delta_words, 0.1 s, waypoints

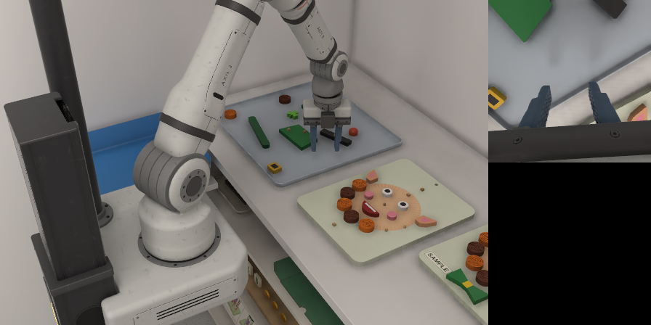R 173 908 1332, 1 100 0, 100 -1 -3, 46. Base. Camera 1808, -2 58 81, 100 3 0

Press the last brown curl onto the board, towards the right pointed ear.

R left 31 away 121 tipaway 1 cw 7 B500500500
